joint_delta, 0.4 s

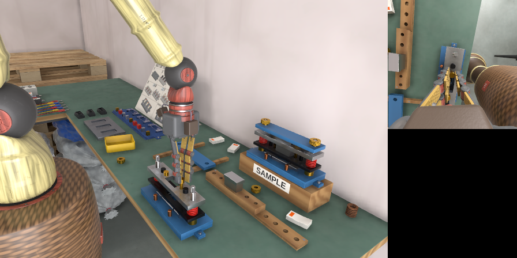R joints -1 -9 43 110 -10 36 70, 428 -20 141, -2 -10 -99, -88 -47 6, 14. Torso joints 301. Base. Camera 248 -696 570, 28 88 -38, 96 -29 2

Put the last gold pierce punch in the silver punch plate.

R500512514497494474506486 B500500500
